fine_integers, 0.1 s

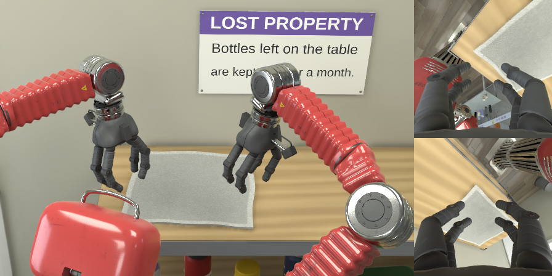R 390 -289 140, 9 17 -98, -68 73 6, 56, tips 18 -40 147, 18 31 147, -18 31 147, -18 -31 147. L 416 -29 121, -7 -16 -98, 70 -71 6, 55, tips 18 40 147, 18 -31 147, -18 -31 147, -18 30 147. Camera -812 -161 956, 86 -3 -51, -2 -100 2
38962,-28918,13988,-10888,27805,1867,5561,1842,-4048,14702,1842,3114,14711,-1842,3114,14711,-1842,-3115,14711,41618,-2856,12128,27930,11294,-1966,5491,1842,4030,14695,1842,-3062,14696,-1842,-3062,14696,-1842,3043,14695

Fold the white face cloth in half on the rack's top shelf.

39774,-28330,12972,-13034,26522,2315,3756,1842,-3148,14702,1842,1914,14711,-1842,1914,14711,-1842,-1915,14711,41906,-3391,11210,26605,13447,-2387,3622,1842,3030,14695,1842,-1861,14696,-1842,-1862,14696,-1842,1943,14695
